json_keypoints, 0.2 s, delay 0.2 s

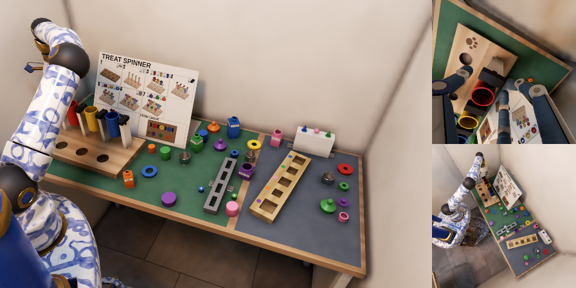R 608 -112 165, 1 0 -100, 73 -68 1, 47, tips 0 -68 147, 12 7 146, -12 7 146. Base. Camera -538 -232 838, 69 -31 -66, -37 -93 5
{"arm": {"points": [605.8, -111.4, 284.9, 582.9, -89.2, 164.5, 632.1, -134.9, 165.4], "thumb": [0.0, -67.6, 146.5], "index": [11.7, 7.2, 146.3], "middle": [-11.6, 6.7, 146.2]}, "base": [0.0, 0.0, 0.000]}

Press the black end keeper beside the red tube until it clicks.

{"arm": {"points": [606.1, -111.5, 296.1, 583.1, -89.1, 175.7, 632.4, -135.0, 176.6], "thumb": [0.0, -67.7, 146.5], "index": [11.9, 7.2, 146.3], "middle": [-11.6, 6.9, 146.2]}, "base": [-0.1, 0.0, 0.000]}
